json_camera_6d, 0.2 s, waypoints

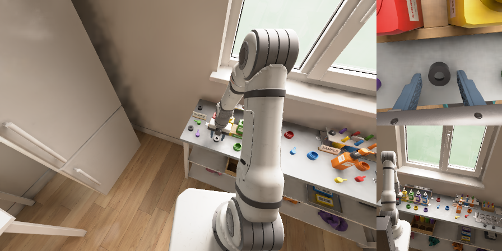R 166 67 860, 0 62 78, 93 29 -23, 51. Base. Camera 750, 0 -62 -79
{"arm": {"position": [0.166, 0.067, 0.860], "rotation": [0.367, -0.729, 0.577, 0.930, 0.288, -0.228], "gripper": 0.051}, "base": [0.000, 0.000, 0.000]}

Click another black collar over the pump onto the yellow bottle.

{"arm": {"position": [0.166, 0.076, 0.872], "rotation": [0.367, -0.730, 0.576, 0.930, 0.289, -0.227], "gripper": 0.045}, "base": [0.000, 0.000, 0.000]}
